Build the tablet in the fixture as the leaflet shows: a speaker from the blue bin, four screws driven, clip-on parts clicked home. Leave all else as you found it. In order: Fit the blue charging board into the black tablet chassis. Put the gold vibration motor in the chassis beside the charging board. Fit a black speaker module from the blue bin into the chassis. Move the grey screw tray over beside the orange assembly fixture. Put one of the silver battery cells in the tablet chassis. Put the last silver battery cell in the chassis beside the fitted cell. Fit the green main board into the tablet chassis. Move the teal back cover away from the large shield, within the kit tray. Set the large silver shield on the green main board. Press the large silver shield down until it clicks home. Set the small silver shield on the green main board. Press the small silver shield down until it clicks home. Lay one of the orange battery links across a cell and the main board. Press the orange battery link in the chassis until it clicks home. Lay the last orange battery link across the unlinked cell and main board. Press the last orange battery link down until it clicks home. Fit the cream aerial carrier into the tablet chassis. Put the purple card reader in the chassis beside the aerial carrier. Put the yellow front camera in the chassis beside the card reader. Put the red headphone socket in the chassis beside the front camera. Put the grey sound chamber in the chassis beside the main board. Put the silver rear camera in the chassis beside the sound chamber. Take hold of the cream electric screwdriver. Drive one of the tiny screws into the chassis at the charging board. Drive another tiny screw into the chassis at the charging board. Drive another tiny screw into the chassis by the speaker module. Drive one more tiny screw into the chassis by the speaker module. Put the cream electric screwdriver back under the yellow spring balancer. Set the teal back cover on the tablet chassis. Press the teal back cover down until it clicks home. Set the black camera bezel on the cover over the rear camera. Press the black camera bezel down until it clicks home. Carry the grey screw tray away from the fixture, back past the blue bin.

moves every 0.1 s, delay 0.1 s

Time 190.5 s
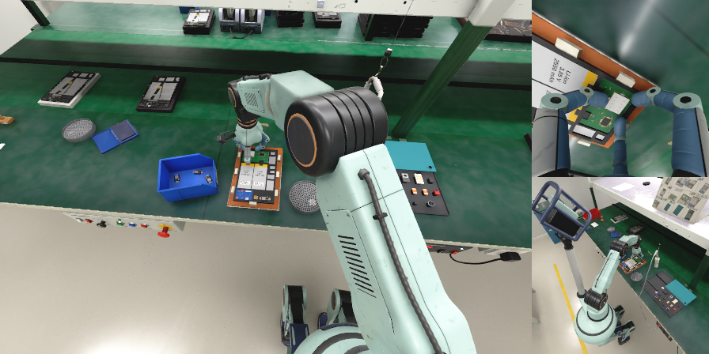C558 R490655375500600500510500600037t500473632i523512633m477513632e523555303 E505558

hold
Rt500499501
hold
R500499500
R500498500
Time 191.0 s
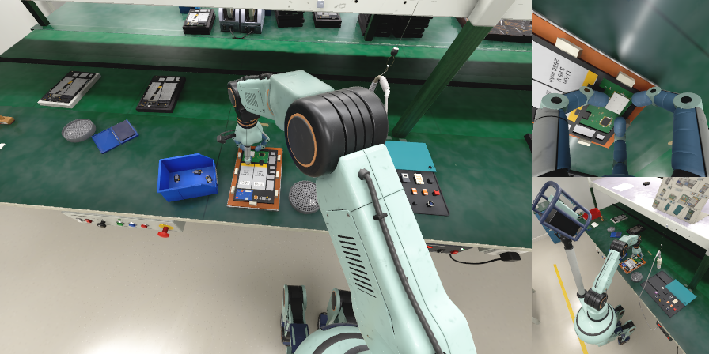C558 R490655375500600500510500600037t500473633i523513633m477513632e523555303 E505558

R500495500
R500493500
R500490500t500501499
R500490500i500501500
R500493500m500501500
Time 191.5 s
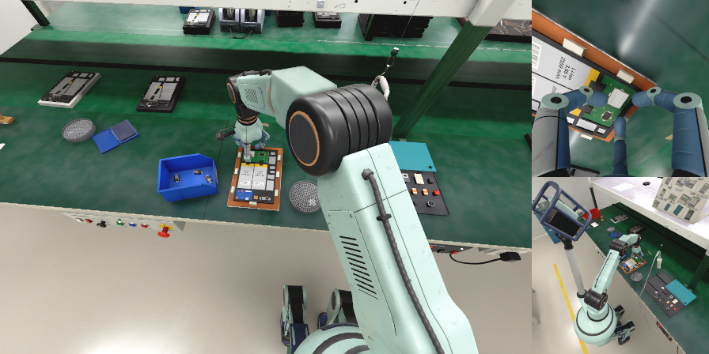C558 R490651375500600500510500600038t500473633i523513633m477513632e523553303 E505558

hold
hold
hold
hold
hold
